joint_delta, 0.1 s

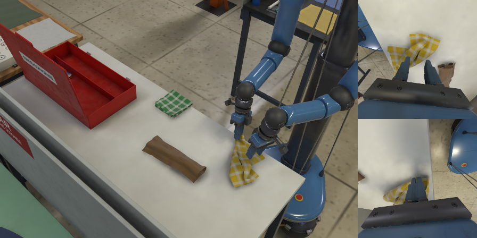R joints -8 -8 98 8 -74 -84, 434 -137 36, 25 17 -95, -97 2 -25, 2. L joints -21 21 81 8 -95 -85, 541 5 135, 5 -17 -98, 95 -29 10, 38. Torso joints 827. Base. Camera 1457 400 1305, -52 -46 -72, -68 74 3

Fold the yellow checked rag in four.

R500501499500499500501 L502505472483511514500 B500500500
